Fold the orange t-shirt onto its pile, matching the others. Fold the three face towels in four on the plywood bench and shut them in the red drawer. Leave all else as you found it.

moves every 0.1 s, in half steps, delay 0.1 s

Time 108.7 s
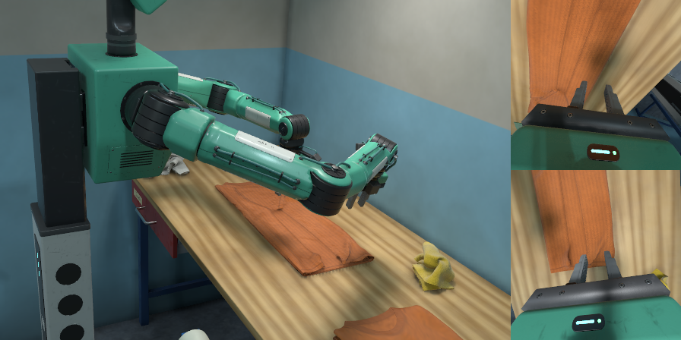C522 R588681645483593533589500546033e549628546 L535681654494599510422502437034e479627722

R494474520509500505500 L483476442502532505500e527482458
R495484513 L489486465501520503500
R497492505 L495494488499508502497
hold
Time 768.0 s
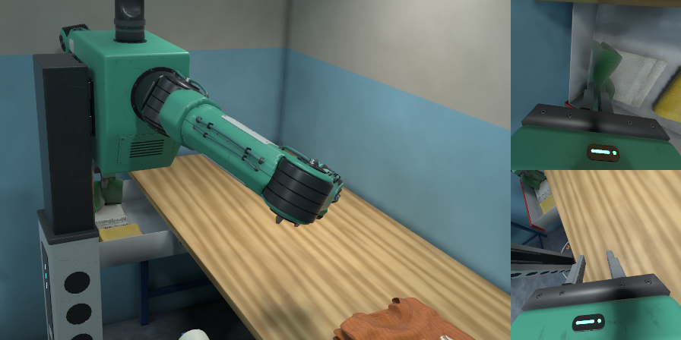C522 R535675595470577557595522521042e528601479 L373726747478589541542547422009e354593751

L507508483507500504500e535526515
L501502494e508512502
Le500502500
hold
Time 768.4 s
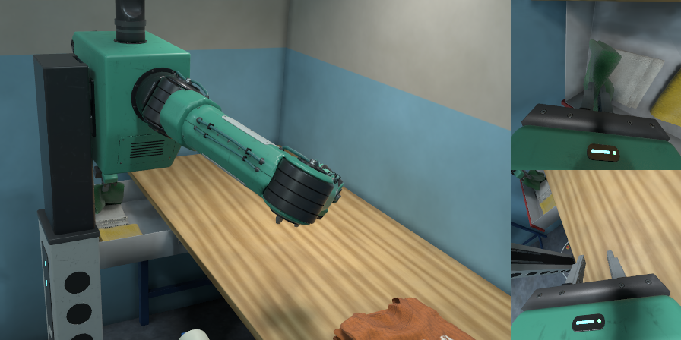C522 R535674595469577557595522521042e528602479 L374727745477586545540550424009e362598755

hold
hold
hold
hold
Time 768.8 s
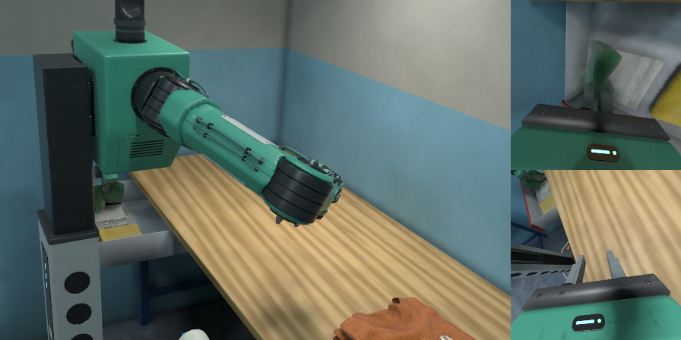C522 R535675595469577557595522521042e528601479 L375727745477587544540550423009e362598755

L499498497502500501500
L504502488505500503500
L509506480509500505500
L511506476511500506500e532540508
L512506474509500505500
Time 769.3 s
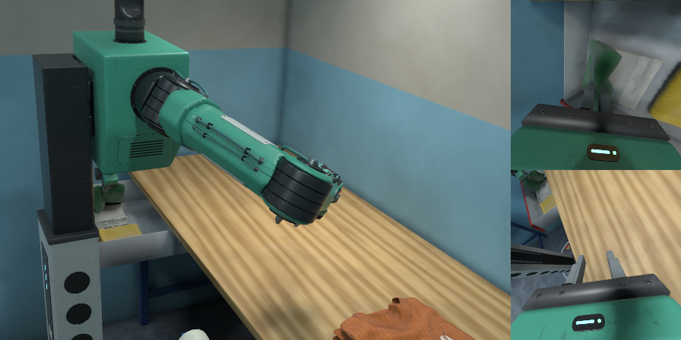C522 R535674595470577557595522521042e528601479 L376728743476585547540553425009e366601757

L508508473509500505500
L512508477510500503500e527542501
L511510479509500505500e518544496
L508514477509500505500e516546495
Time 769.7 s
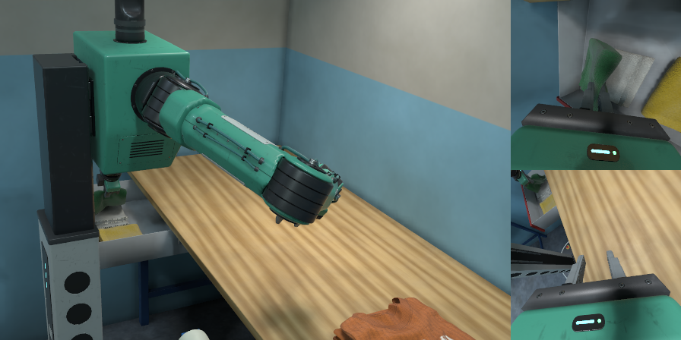C522 R535674595470577557595522521042e528601479 L378730738473581552538559428009e372609757

L510516478511500506500e521548495
L510516478511500506500e518548492
L510518478509500505500
L509516480509500505500
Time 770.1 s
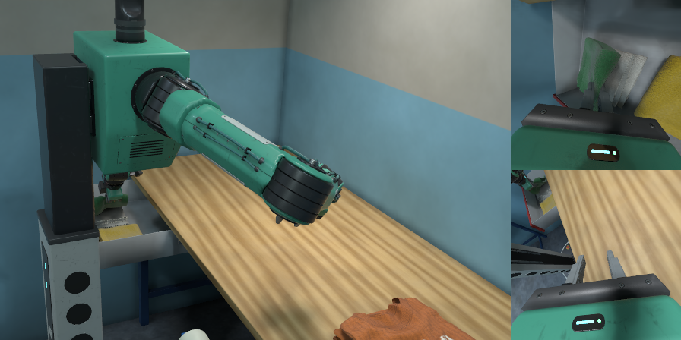C522 R535674595470577557595522521042e528601479 L381733733470577557536564432009e375619756

L507508488
hold
hold
hold
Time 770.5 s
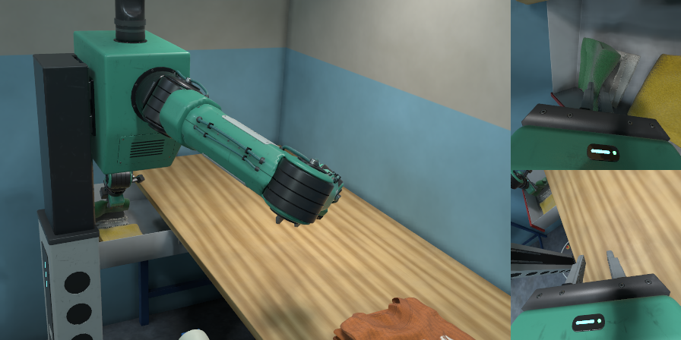C522 R535675595469577557595522521042e528601479 L382736730469574559534567434009e378625755

hold
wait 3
L499506497504500500500
L501514494506500501500
L503518490505500503500
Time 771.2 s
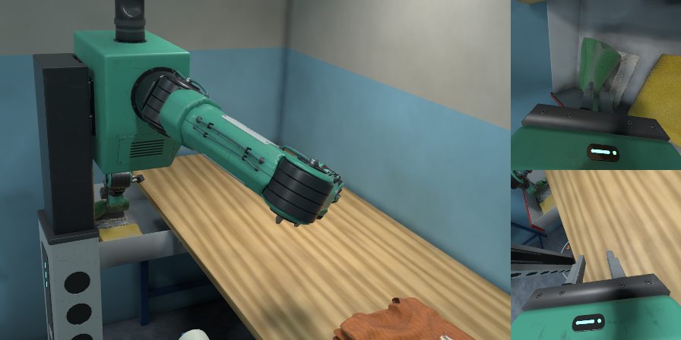C522 R535675595470577557595522521042e528601479 L382736730469574560534568435009e379626755

L503516490505498503500
L503516490505498503500
L503518490505500503500
L501518494
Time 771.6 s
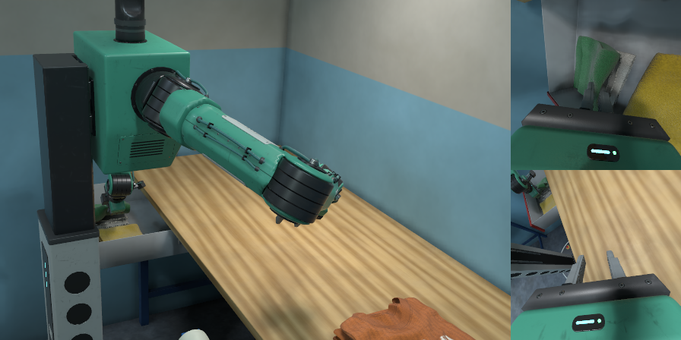C522 R535675595470577557595522521042e528601479 L383740728467571562534570437009e382632753

L501518494504500502500
L502518496
L502518496
L499510497502500501500
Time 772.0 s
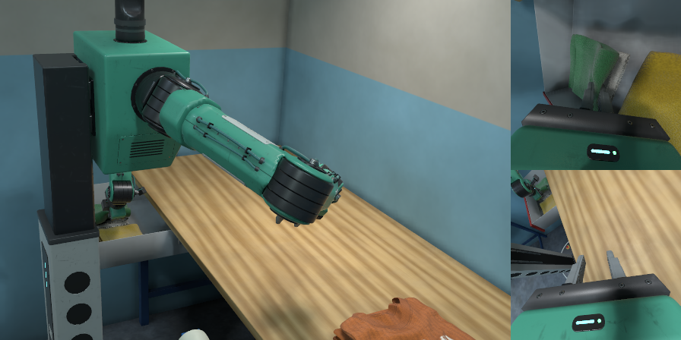C522 R535675595469577557595522521042e528601479 L384744727466569564533572439009e385637751

hold
hold
hold
L497498501500500500510
hold
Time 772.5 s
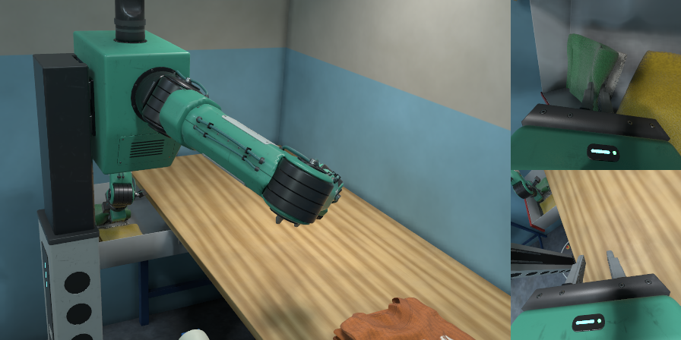C522 R535675595469577557595522521042e528601479 L384746727466569564532572439009e385638750

L500498500503500499507
L500498500
L498498499500500500510
L498496499
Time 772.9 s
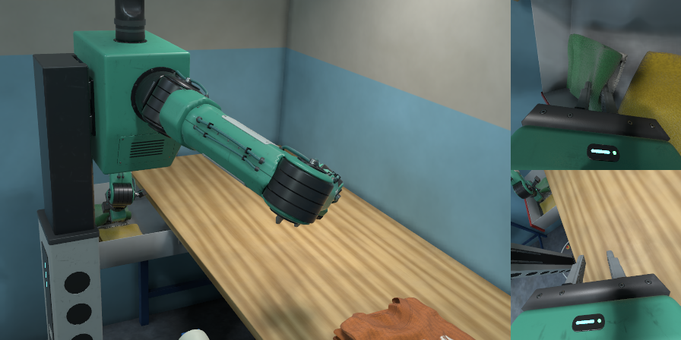C522 R535675595469577557595522521042e528601479 L384746727466569564533572439020e385638750

hold
L502494492
L506488485500500500503e511504501
L509486480
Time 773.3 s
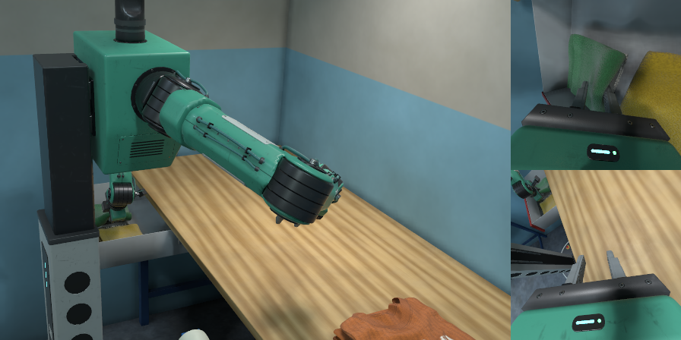C522 R535675595470577557595522521042e528601479 L384745726466569564532572439030e385638750

L511486479
L510486478
L509486480
L509480480498500499500
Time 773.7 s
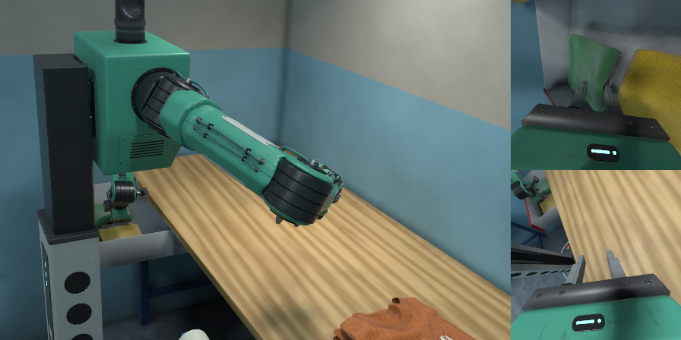C522 R535675595469576557595522521042e528602479 L387742722466569564532572439033e387639750

L510472478495500497503
L511468476491500495500
L510466478491500495500
L506462489488500493500
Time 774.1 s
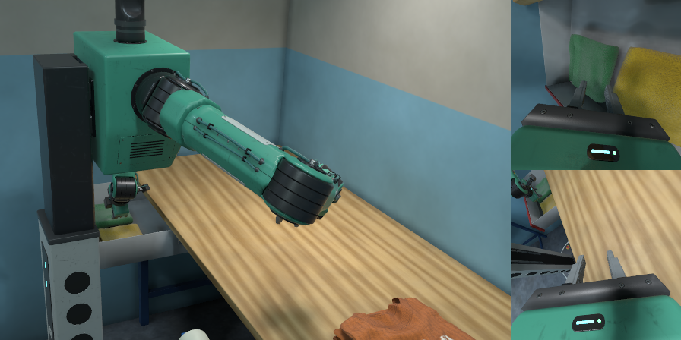C522 R535675595469576557595522521042e528602479 L389737717467572561534569436036e386637751

L500458500482500490500
L497454505479500489500e455420524
L496454507477500488500e451412519
L496454507477500488500
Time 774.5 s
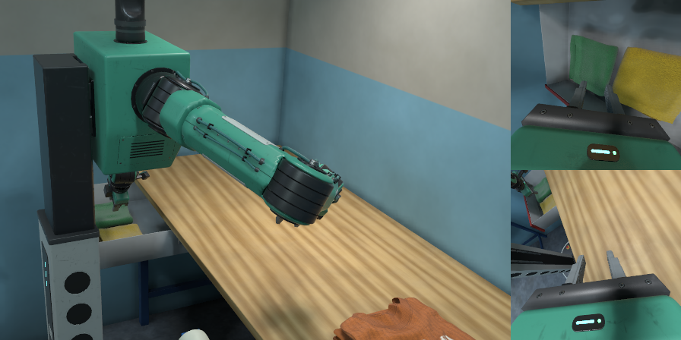C522 R535675595469576557595522521042e528601479 L390728716472581552538559429036e379625755

L496456507480500487500
L495470504487500491500
L499486502
hold
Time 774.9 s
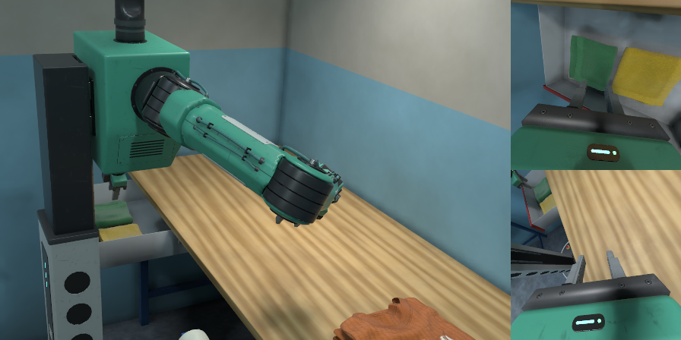C522 R535675595469576557595522521042e528601479 L389719718479589540542545421036e367608756

hold
L498500499500500500500
hold
L487500495497502496493
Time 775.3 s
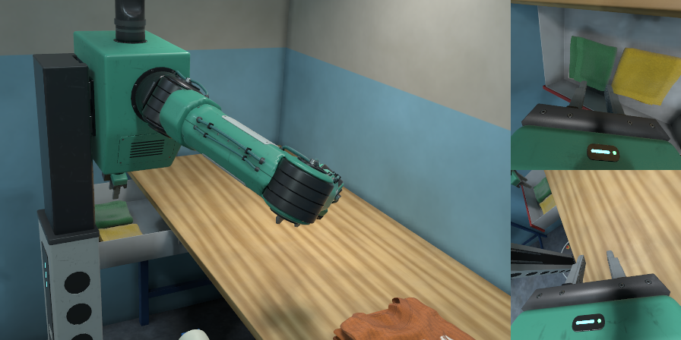C522 R535675595469577557595522521042e528601479 L390719718479590539542544421036e367608756

L466498486494504485500
L449494477493504476493
L440494472490506472500
L438494471490508472493
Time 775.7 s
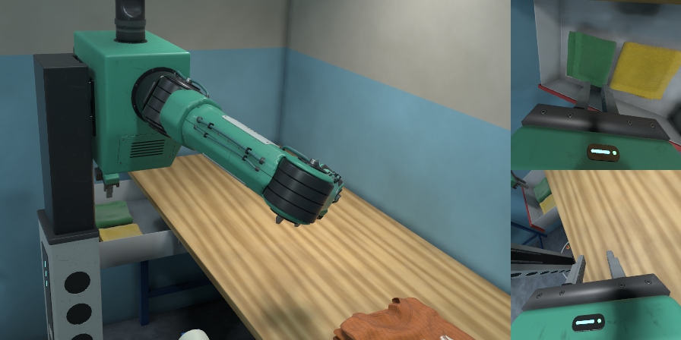C522 R535675595469576557595522521042e528601479 L384719715489592537544538419022e362603755

L441494475490506472500
L445498475491506475497
L452508476492504477500
L456514476493502480497
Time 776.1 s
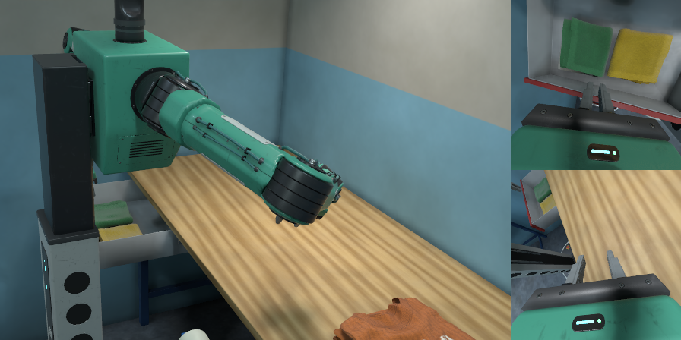C522 R535675595470576557595522521042e528601479 L371718710509595530546522414012e356595752

L460518478494502481500e499524497
L460518478494502481500
L455518478494502481500
L458518477495502479493
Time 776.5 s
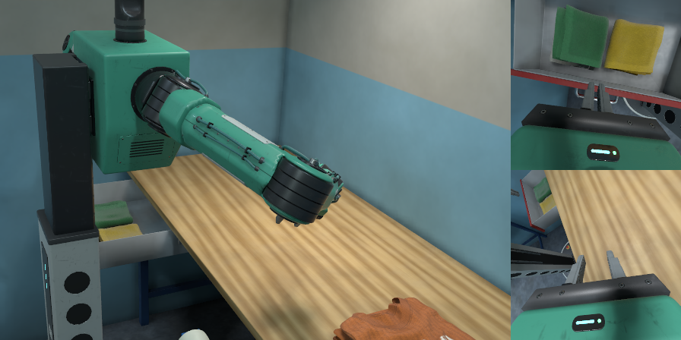C522 R535675595470577557595522521042e528601479 L362721705523594525547512413007e356600752

L460518478494502481500
L465514481495502484500
L481508490498500492500
hold
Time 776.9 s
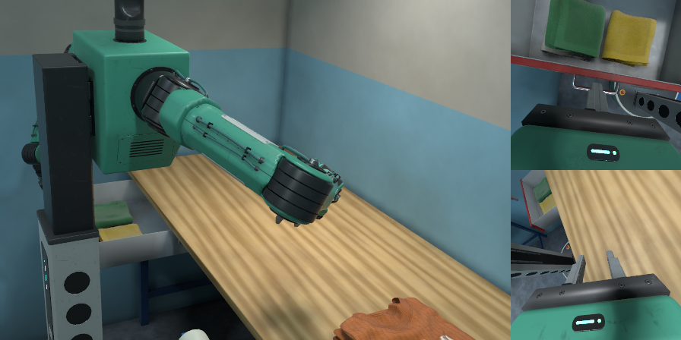C522 R535675595469577557595522521042e528601479 L354725700537591521547501411000e355609750

hold
L498498499500500500500
hold
hold
